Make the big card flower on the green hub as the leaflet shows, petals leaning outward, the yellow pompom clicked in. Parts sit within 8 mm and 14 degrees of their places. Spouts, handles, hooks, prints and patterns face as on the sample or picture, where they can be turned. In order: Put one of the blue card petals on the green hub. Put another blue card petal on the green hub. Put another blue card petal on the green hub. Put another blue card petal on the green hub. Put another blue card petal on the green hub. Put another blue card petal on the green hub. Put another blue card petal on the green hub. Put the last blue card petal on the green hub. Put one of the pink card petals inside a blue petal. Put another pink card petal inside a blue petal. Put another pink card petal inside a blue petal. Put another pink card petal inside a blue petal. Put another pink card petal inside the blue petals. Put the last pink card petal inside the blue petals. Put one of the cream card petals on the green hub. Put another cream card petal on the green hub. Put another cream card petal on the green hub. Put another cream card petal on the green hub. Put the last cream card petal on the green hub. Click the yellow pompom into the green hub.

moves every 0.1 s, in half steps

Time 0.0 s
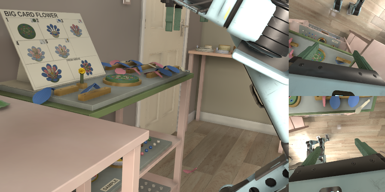C514 R563500599500600500530500595110e640448592 L523509514500600499470499405110e494467444

hold
L497500490
L491500471
L485500452
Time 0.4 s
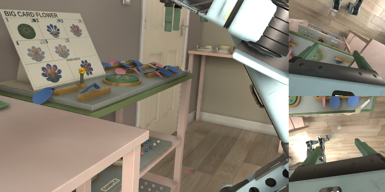C514 R564500599500600500530500595110e640448592 L521509510500600499470499405110e493468441

L480500438
L476500423
L473500413e483508412
L472500405e488510402
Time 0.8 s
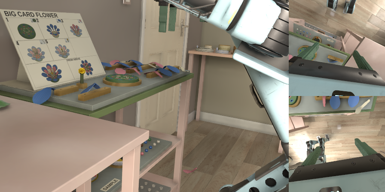C514 R563500599500600500530500595110e640448592 L516509495500600499470499405110e489470425

L472500403e492516399
L471500407e500516403
L473498411e508512404
L476498419e519496407
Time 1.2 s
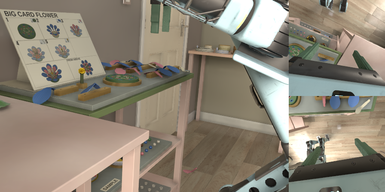C514 R563500599500600500530500595110e640448591 L509509472500600500470500405110e489473403

L477500427e523496414
L480500436
L482500444
L485500454
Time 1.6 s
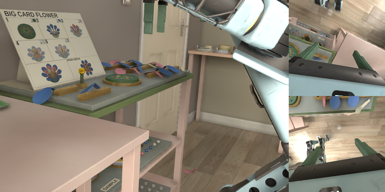C514 R563500599500600500530500595110e640448592 L505509459500600499470499405110e493474387

L488500463
L492500475
hold
hold
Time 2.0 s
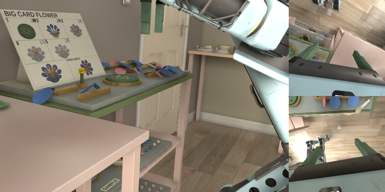C514 R564500598500600500530500595110e640448592 L504509455500600499470499405110e495476382

hold
L500500500
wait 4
R500502502
R501506506498500502500
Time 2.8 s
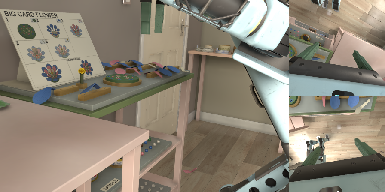C514 R564500599500600500530500595110e640448592 L504509455500600499470499405110e495476382

R501510508493500505500e511524515
R501514512493500507500e514534522
R501520514491498507500e511540525
R499526514491498507500e511546529
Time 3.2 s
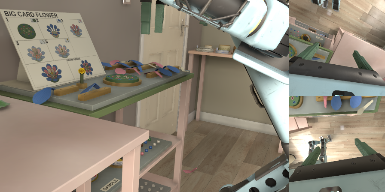C514 R564504601495600494529507595110e642455596 L504509455500600499470499405110e495476382

R495530514489496509500e511554531
R491534513487494511500e507562535
R485540511487492511500e500568538
R479544508487490511500e492572539
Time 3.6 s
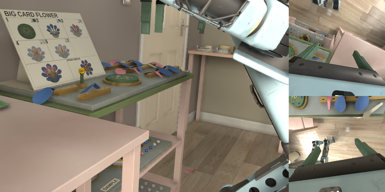C514 R562511604488598485524517596110e644468603 L504509455500600499470499405110e495476382

R470548501487488511500e484578541
R462550494487484509500e474580542
R453548485489482509500e460576540
R444546478491478509500e452572537
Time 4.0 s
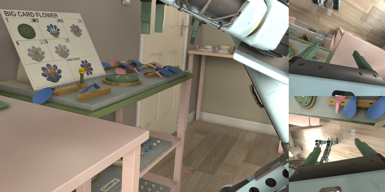C514 R552523602483595473509529595110e638485612 L504509455500600499470499405110e495476382

R437544469493476509500e440568534
R434540461495474508500e426562533
R428534454497470508500e417556526
R425526448501468508500e410542519 Le502498500
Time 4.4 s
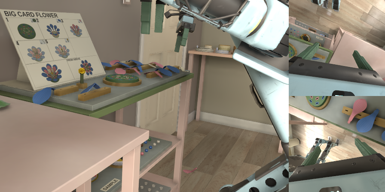C514 R537531593484593466487532594110e622499619 L504509455500600499470499405110e495476382

R425522442505466507500e404530514
R424514436511464507500e393516507
R428508434513466507500e396504499
R436504437515468508500e404494494
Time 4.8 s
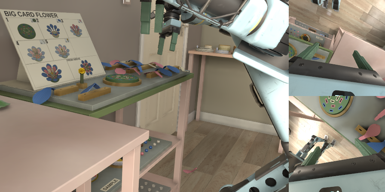C514 R522534582488594470464524590110e600503621 L504509455500600499470499405110e495476382

R442500438519468506500e405482488
R448496442521468506500e409474483
R451492447521470506500e420468480
R457492453521474506500e428466477
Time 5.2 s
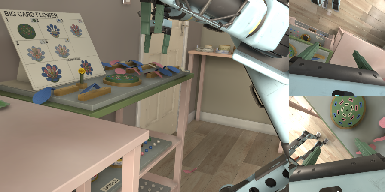C514 R509533568490598484441507580110e580498618 L504509455500600499470499405110e495476382

R462490458523476506500e436462475
R470492463524480504500e444462474
R473490469522482504500e452464473
R476490475519484506500e462468476
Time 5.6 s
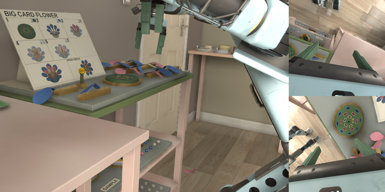C514 R503531561488599498430493571110e567490612 L504509455500600499470499405110e495476382

R482494482516488504500e470474479
R485492486514490503500e478472482
R491494491510492503500e485480486
R495496493506496503500e491486491
